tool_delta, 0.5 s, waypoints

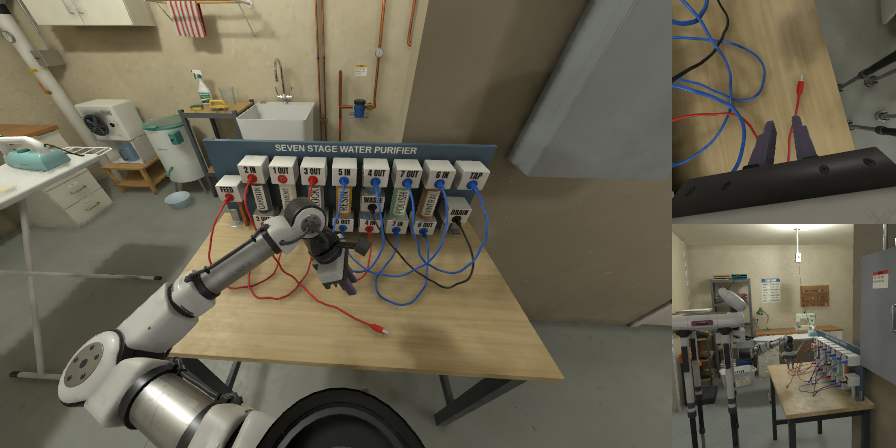R 37 464 318, 43 90 -4, -9 0 -100, 23. Base. Camera 596, 0 65 76, 100 0 0

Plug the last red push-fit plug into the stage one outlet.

R524540609482499536500 B500500500
